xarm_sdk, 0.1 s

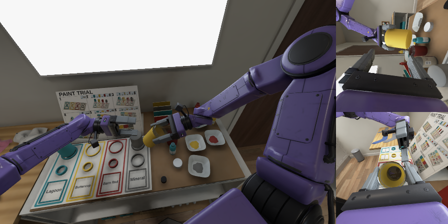R 436 -146 233, 29 90 -32, 95 -29 5, 65. L 505 -77 238, -44 -89 -11, 18 4 -98, 92. Base. Camera 122 -39 684, 63 -33 -70, -47 -88 0
right.set_servo_cartesian([436.0, -146.1, 233.4, 170.7, -71.1, 81.8])
right.set_gripper_position(587)
left.set_servo_cartesian([505.3, -76.8, 238.4, -96.7, 8.5, 153.0])
left.set_gripper_position(830)
base.move(0.0, 0.0, 0.0)

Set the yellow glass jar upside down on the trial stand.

right.set_servo_cartesian([443.6, -149.1, 269.8, 162.6, -83.4, 86.7])
right.set_gripper_position(506)
left.set_servo_cartesian([499.3, -74.2, 252.9, -85.2, 5.2, 154.3])
